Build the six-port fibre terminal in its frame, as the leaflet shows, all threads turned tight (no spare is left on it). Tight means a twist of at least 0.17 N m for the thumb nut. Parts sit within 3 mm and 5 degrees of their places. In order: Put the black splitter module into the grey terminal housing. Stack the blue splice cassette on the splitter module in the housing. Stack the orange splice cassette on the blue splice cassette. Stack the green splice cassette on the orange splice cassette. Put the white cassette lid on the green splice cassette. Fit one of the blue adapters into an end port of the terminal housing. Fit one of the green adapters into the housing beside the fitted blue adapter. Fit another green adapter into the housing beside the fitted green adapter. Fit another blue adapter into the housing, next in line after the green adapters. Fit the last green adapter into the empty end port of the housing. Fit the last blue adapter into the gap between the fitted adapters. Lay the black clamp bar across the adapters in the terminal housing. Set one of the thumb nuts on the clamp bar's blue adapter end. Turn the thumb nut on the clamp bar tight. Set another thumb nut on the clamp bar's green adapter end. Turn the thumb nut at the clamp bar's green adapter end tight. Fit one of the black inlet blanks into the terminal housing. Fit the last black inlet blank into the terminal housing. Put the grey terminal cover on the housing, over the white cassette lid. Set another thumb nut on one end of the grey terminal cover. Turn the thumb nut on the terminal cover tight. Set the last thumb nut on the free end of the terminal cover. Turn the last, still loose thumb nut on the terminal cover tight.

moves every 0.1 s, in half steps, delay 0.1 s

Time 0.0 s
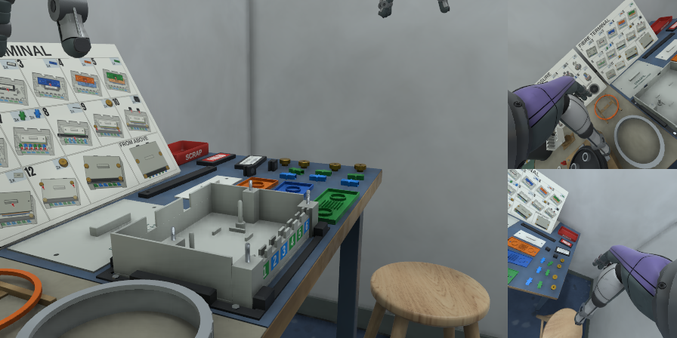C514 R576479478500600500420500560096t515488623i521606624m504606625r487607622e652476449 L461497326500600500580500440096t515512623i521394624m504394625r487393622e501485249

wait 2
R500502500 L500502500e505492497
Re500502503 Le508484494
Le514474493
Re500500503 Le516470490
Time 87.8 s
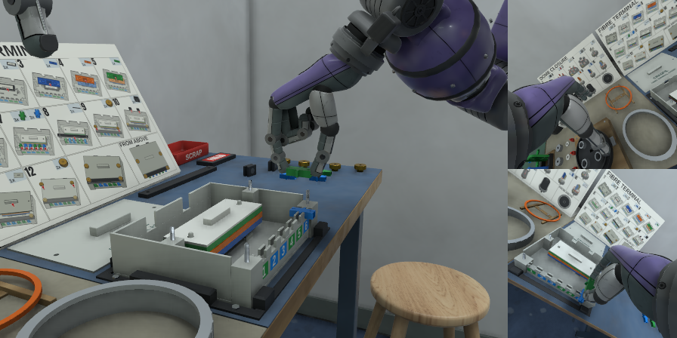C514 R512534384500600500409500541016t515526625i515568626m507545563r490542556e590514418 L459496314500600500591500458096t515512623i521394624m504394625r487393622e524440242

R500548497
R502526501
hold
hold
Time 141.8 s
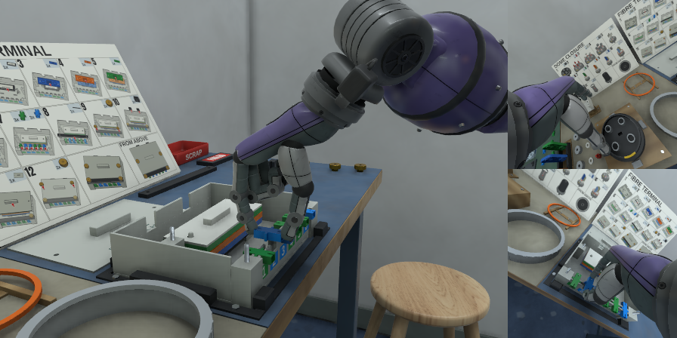C514 R503544363500600500409500542016t516526624i516569626m506545562r490543555e587515393 L446497287500600500591500458096t515512623i521394624m504394625r487393622e511440215

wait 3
R500502500
R502504501
R502506501
R502506501
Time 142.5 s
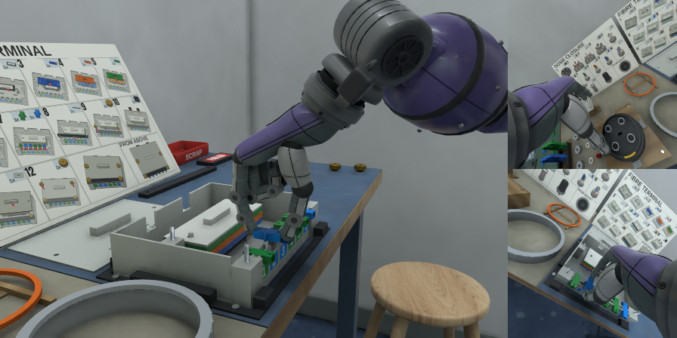C514 R503545363500600500409500542016t516526624i516569626m506545562r490543555e587515394 L446497287500600500591500458096t515512623i521394624m504394625r487393622e511440215

R500506500
R500506500
R500508500
R500510500
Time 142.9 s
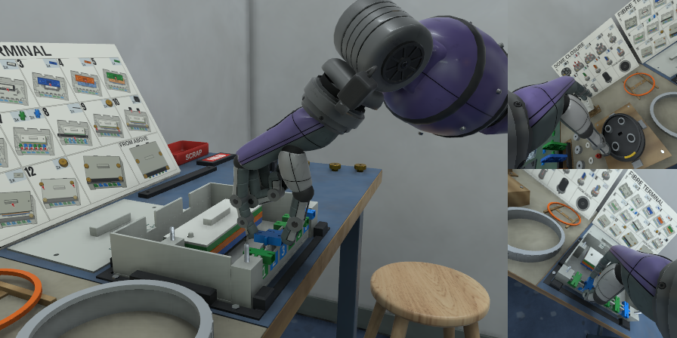C514 R503546363500600500409500542016t516526624i516568626m506545562r490543555e587515394 L446497287500600500591500458096t515512623i521394624m504394625r487393622e511440215

R500510500
R500508500
R500506500
R500504500
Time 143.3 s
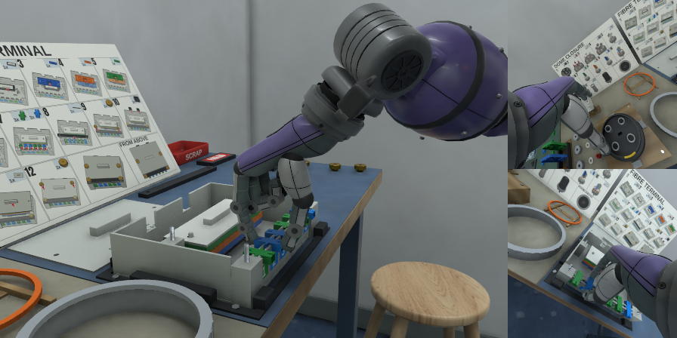C514 R503548363500600500409500542016t516526624i516568626m506545562r490543555e588515394 L446497287500600500591500458096t515512623i521394624m504394625r487393622e511440215

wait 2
R500502500t500505499i500495499
Rt500499500i500499500
Ri500501500
Rt500499500i500502500
Rt500498500i500502500
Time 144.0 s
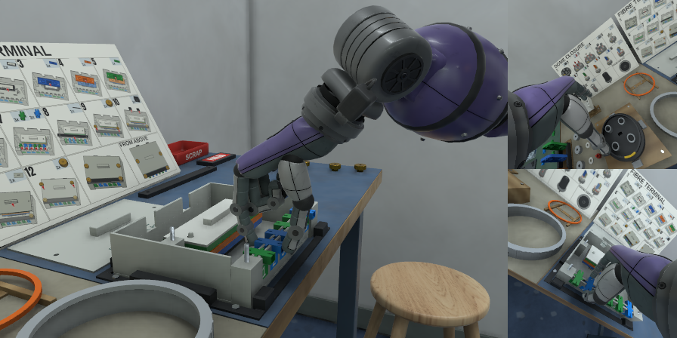C514 R503548363500600500409500542018t516525624i515569626m506545562r490543555e588515394 L446497287500600500591500458096t515512623i521394624m504394625r487393622e511440215

Rt500497500i500503500
Rt500496500i500504500m500499504r500498504
Ri500502500m500498507r500497506
Rt499498500m500498507r500498507
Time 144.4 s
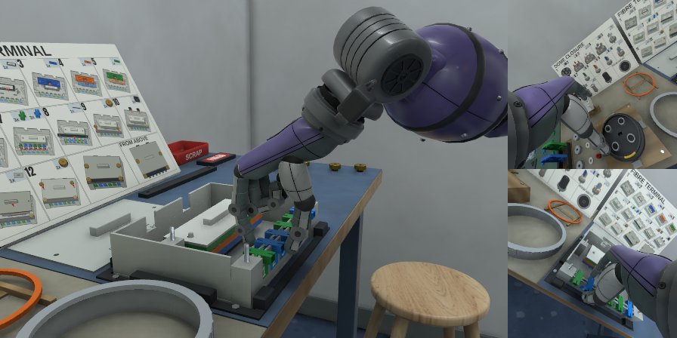C514 R503548363500600500409500542022t516522624i515573626m506545563r490543556e588515394 L446497287500600500591500458096t515512623i521394624m504394625r487393622e511440215

Rm500500506r500499506
R500498500m500500505
Rr500500503
R500490500
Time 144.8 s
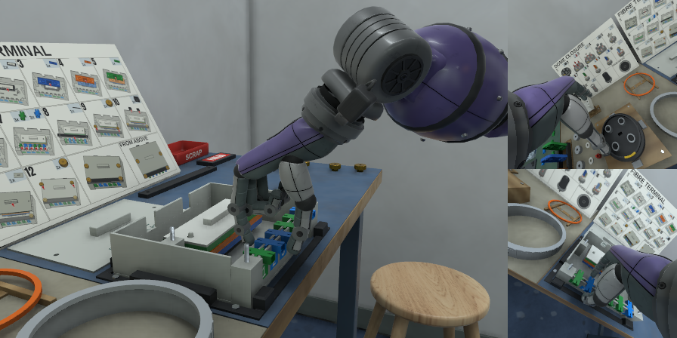C514 R503548363500600500409500542024t515520624i515574626m506543572r490540565e588515394 L446497287500600500591500458096t515512623i521394624m504394625r487393622e511440215

R500478500
R500468500
R500464500
R500470500
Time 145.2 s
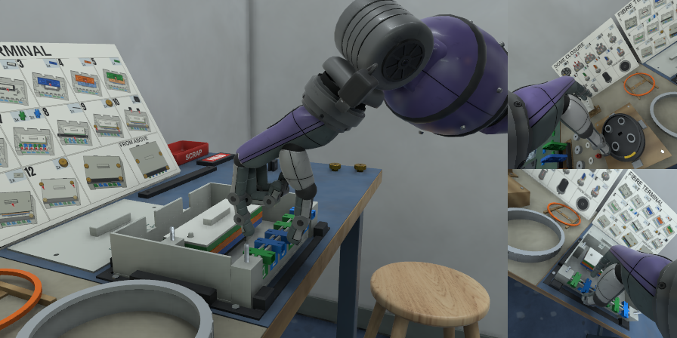C514 R503545363500600500409500542024t515520624i515574626m506543574r490540566e587515393 L446497287500600500591500458096t515512623i521394624m504394625r487393622e511440215

hold
hold
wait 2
Rt500496501i500505501
Rt500487502i499515501
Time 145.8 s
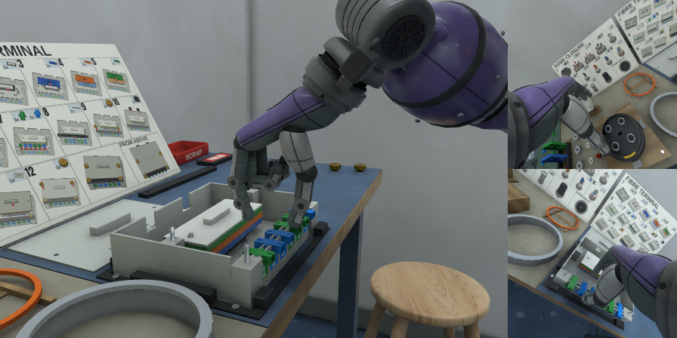C514 R503541363500600500409500542024t515520624i515574626m506543574r490540566e586515393 L446497287500600500591500458096t515512623i521394624m504394625r487393622e511440215

Rt500477500i500523499
Rt500474498i500524497
Rt500481497i500516497
Ri500507498
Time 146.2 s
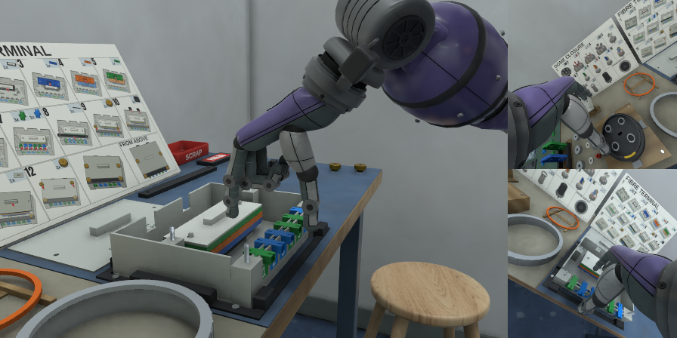C514 R503541363500600500409500542058t515497625i515598626m506543574r490540566e586515393 L446497287500600500591500458096t515512623i521394624m504394625r487393622e511440215

hold
hold
hold
R500478500t500501500i500496501
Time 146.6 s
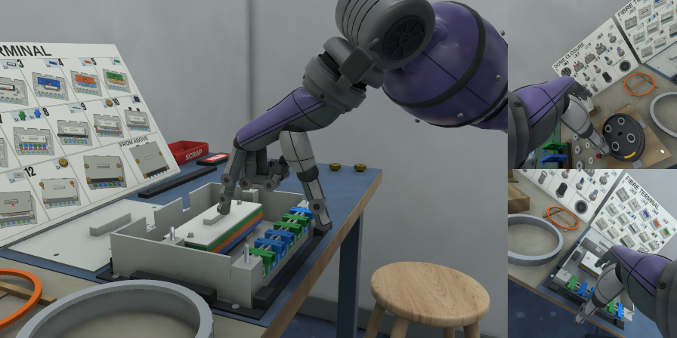C514 R503541363500600500409500542071t515488623i515605624m506543574r490540566e586515393 L446497287500600500591500458096t515512623i521394624m504394625r487393622e511440215

R496458507t500506502i500489502e481496508
R484448539t500509501e474490525
R473456574500502500500t500508501i500493501e477482543
R464474597i500497500
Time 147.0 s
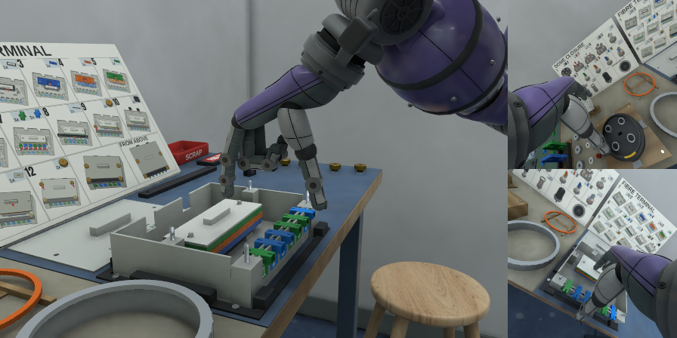C514 R502534366500600500409500542061t515493624i515596626m506543574r490540566e583514395 L446497287500600500591500458096t515512623i521394624m504394625r487393622e512440215

R460490609500502500500t500504500
R459500614500502500500t500504500i500497500
R459504614t501514501i501487501m500500498r500500498
R460504612500502500500t500501500i500499500m500500501r500499500
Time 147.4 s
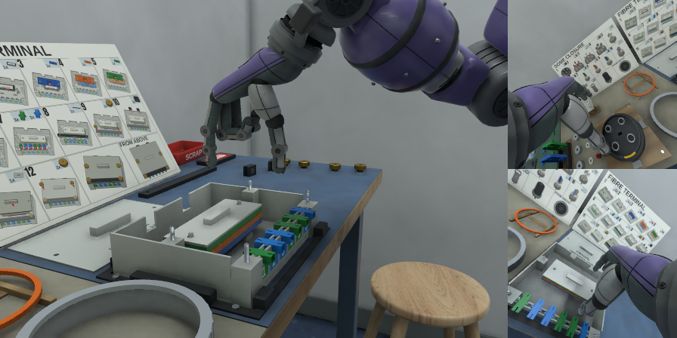C514 R494531387500600500410500543053t515500625i515592626m506543574r490540566e581509406 L446497287500600500591500458096t515512623i521394624m504394625r487393622e511440215

R460506609500504500500i500505499m500500501r500500501
R458506611r500500501
R460506609
R459504614500502503500
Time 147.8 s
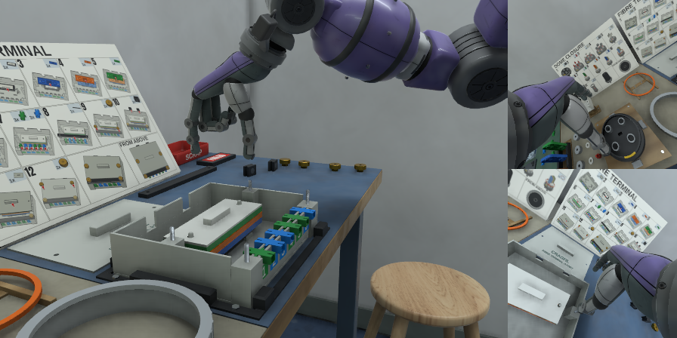C514 R486532409501600500410501544051t515502625i515592625m506543574r490540566e578504414 L446497287500600500591500458096t515512623i521394624m504394625r487393622e511440215

R461506610500504503500
R460508612
R461510608502502501500
R461516608502502501500
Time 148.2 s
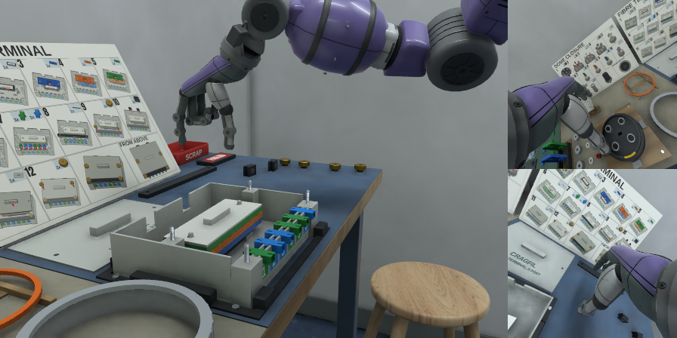C514 R477533432500600499411500546052t515501625i515593625m506543574r490540566e573498420 L446497287500600500591500458096t515512623i521394624m504394625r487393622e511440215

R460528602
R470554581502502501500
R477578559
R489580530
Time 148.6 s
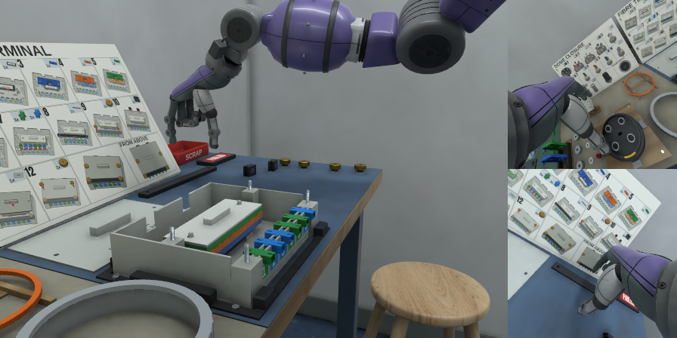C514 R469539453500600499412500547052t515501625i515593625m506543574r490540566e563492422 L446497287500600500591500458096t515512623i521394624m504394625r487393622e511440215

R495564509
R500536497
hold
R500502500
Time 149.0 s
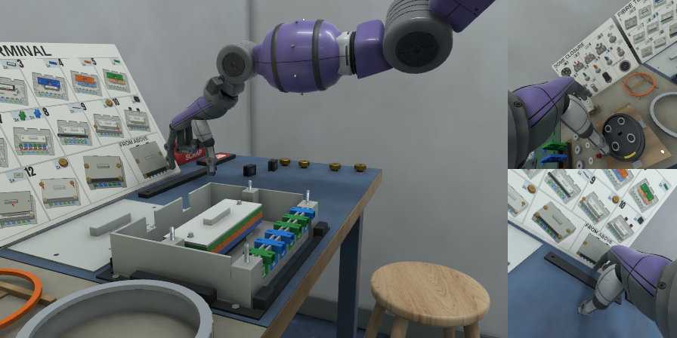C514 R468552457500600500412500547052t515501625i515593625m506543574r490540566e559492419 L446497287500600500591500458096t515512623i521394624m504394625r487393622e511440215

R500502500
hold
hold
hold
R498504499
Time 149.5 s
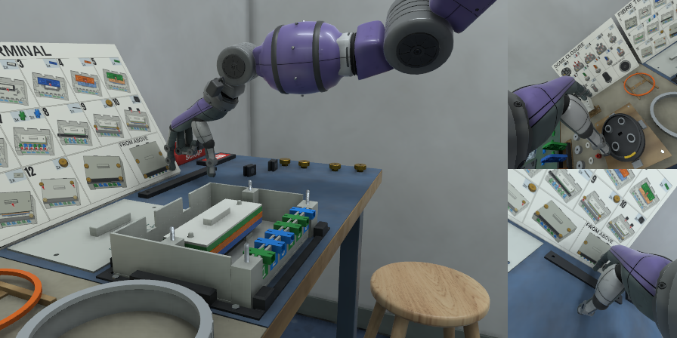C514 R468552457499600500412499547052t515501625i515593625m506543574r490540566e559492419 L446497287500600500591500458096t515512623i521394624m504394625r487393622e511440215

R498510499500502497500
R498512499
R500510497
R501512498
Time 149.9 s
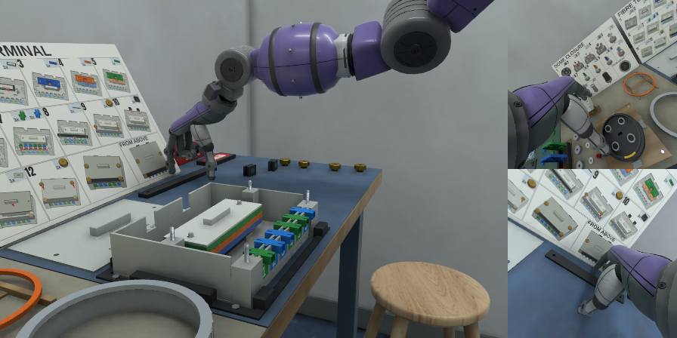C514 R468554456501600500412501548052t515501625i515593625m506543574r490540566e557492419 L446497287500600500591500458096t515512623i521394624m504394625r487393622e511440215

R503516500
R502514501
hold
R505502497
